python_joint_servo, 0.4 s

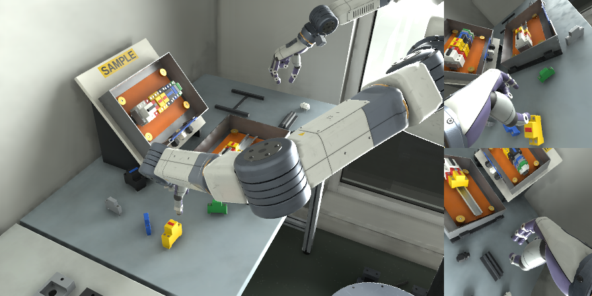R joints 93 42 -112 98 72 -36 27, 590 -125 179, 0 0 -100, 77 64 -1, 26, tips 15 26 124, 24 67 125, 7 67 125, -10 40 66, -22 39 59. L joints 49 77 -74 84 123 -46 -72, 483 443 90, 1 0 -100, -57 82 0, 40, tips 15 -9 124, 15 -84 126, 6 -44 74, -10 -40 66, -21 -39 60. Torso joints 778. Base. Camera -140 972 837, 55 -60 -59, -73 -68 0
right.servo_j([1.621, 0.737, -1.953, 1.716, 1.264, -0.620, 0.468])
right.gripper.move(0.026)
right.move_thumb(0.015, 0.026, 0.124)
right.move_index(0.024, 0.067, 0.125)
right.move_middle(0.007, 0.067, 0.125)
right.move_ring(-0.010, 0.040, 0.066)
right.move_little(-0.022, 0.039, 0.059)
left.servo_j([0.848, 1.346, -1.283, 1.462, 2.142, -0.796, -1.258])
left.gripper.move(0.040)
left.move_thumb(0.015, -0.009, 0.124)
left.move_index(0.015, -0.084, 0.126)
left.move_middle(0.006, -0.044, 0.074)
left.move_ring(-0.010, -0.040, 0.066)
left.move_little(-0.021, -0.039, 0.060)
torso.move(0.778)
base.move(0.000, 0.000, 0.000)

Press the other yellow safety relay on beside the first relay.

right.servo_j([1.621, 0.737, -1.953, 1.716, 1.265, -0.620, 0.467])
right.move_thumb(0.014, 0.026, 0.124)
right.move_little(-0.021, 0.039, 0.059)
left.servo_j([0.904, 1.271, -1.305, 1.151, 2.263, -1.156, -1.737])
left.move_middle(0.006, -0.043, 0.074)
left.move_little(-0.021, -0.040, 0.060)
